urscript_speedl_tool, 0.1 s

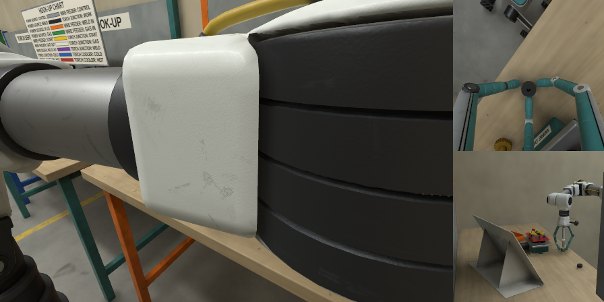R -24 367 438, 0 100 0, 46 0 89, 33, tips 0 -23 199, 20 11 200, -18 12 199. Base. Camera 1205, -2 42 90, 100 5 0

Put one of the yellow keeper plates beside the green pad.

speedl(in_tool([0.000, 0.000, -0.050, 0.00, 0.00, 0.00]), a=5)
rq_move(203)
set_thumb([0.000, -0.004, 0.010])
set_index([0.000, 0.000, 0.000])
set_middle([-0.011, 0.007, 0.010])
set_base([0.000, 0.000, 0.00])
